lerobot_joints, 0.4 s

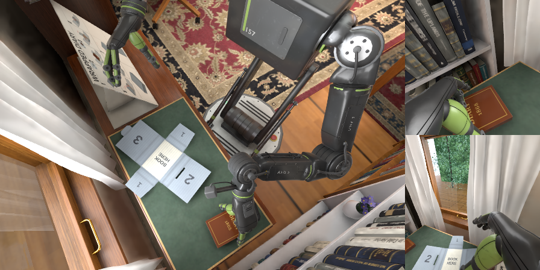R joints 46 71 -28 139 62 -63 84, 429 -153 304, 24 60 -76, 97 -18 17, 96, tips 15 -12 123, 21 106 124, 4 106 125, -13 107 122, -28 104 102. L joints 32 30 -37 104 1 -104 102, 532 280 42, 29 -12 -95, -39 -92 -1, 72, tips 15 12 123, 15 -105 124, 6 -43 74, -10 -40 66, -22 -39 59. Torso joints 366. Base. Camera 601 245 798, -28 -28 -92, -67 75 -2
{"right_j1.pos": 46.4, "right_j2.pos": 71.1, "right_j3.pos": -27.6, "right_j4.pos": 138.6, "right_j5.pos": 62.4, "right_j6.pos": -62.9, "right_j7.pos": 84.3, "right_grip.pos": 100, "right_thumb_x.pos": 15.0, "right_thumb_y.pos": -12.1, "right_thumb_z.pos": 123.1, "right_index_x.pos": 21.1, "right_index_y.pos": 105.7, "right_index_z.pos": 124.2, "right_middle_x.pos": 4.0, "right_middle_y.pos": 106.4, "right_middle_z.pos": 125.3, "right_ring_x.pos": -12.5, "right_ring_y.pos": 106.7, "right_ring_z.pos": 121.6, "right_little_x.pos": -28.1, "right_little_y.pos": 104.4, "right_little_z.pos": 102.2, "left_j1.pos": 32.2, "left_j2.pos": 29.8, "left_j3.pos": -36.8, "left_j4.pos": 104.4, "left_j5.pos": 1.0, "left_j6.pos": -103.6, "left_j7.pos": 101.8, "left_grip.pos": 75, "left_thumb_x.pos": 15.1, "left_thumb_y.pos": 12.3, "left_thumb_z.pos": 123.0, "left_index_x.pos": 14.9, "left_index_y.pos": -105.5, "left_index_z.pos": 123.6, "left_middle_x.pos": 6.2, "left_middle_y.pos": -43.4, "left_middle_z.pos": 74.2, "left_ring_x.pos": -10.2, "left_ring_y.pos": -40.0, "left_ring_z.pos": 66.1, "left_little_x.pos": -21.7, "left_little_y.pos": -38.7, "left_little_z.pos": 59.4, "t1.pos": 366.5, "forward.pos": 0.0, "left.pos": 0.0, "turn_left.pos": 0.0}

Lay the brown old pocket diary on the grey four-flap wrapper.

{"right_j1.pos": 46.3, "right_j2.pos": 71.2, "right_j3.pos": -27.5, "right_j4.pos": 138.6, "right_j5.pos": 62.4, "right_j6.pos": -62.8, "right_j7.pos": 84.4, "right_grip.pos": 100, "right_thumb_x.pos": 14.9, "right_thumb_y.pos": -12.0, "right_thumb_z.pos": 123.1, "right_index_x.pos": 21.1, "right_index_y.pos": 105.6, "right_index_z.pos": 124.2, "right_middle_x.pos": 3.9, "right_middle_y.pos": 106.3, "right_middle_z.pos": 125.3, "right_ring_x.pos": -12.6, "right_ring_y.pos": 106.7, "right_ring_z.pos": 121.6, "right_little_x.pos": -28.1, "right_little_y.pos": 104.3, "right_little_z.pos": 102.2, "left_j1.pos": 30.6, "left_j2.pos": 29.5, "left_j3.pos": -37.1, "left_j4.pos": 102.9, "left_j5.pos": -0.1, "left_j6.pos": -101.2, "left_j7.pos": 102.6, "left_grip.pos": 75, "left_thumb_x.pos": 15.0, "left_thumb_y.pos": 11.9, "left_thumb_z.pos": 123.1, "left_index_x.pos": 14.8, "left_index_y.pos": -105.7, "left_index_z.pos": 124.1, "left_middle_x.pos": 6.4, "left_middle_y.pos": -44.0, "left_middle_z.pos": 74.7, "left_ring_x.pos": -9.5, "left_ring_y.pos": -40.2, "left_ring_z.pos": 66.3, "left_little_x.pos": -21.5, "left_little_y.pos": -38.7, "left_little_z.pos": 59.2, "t1.pos": 366.5, "forward.pos": 0.0, "left.pos": 0.2, "turn_left.pos": 0.0}
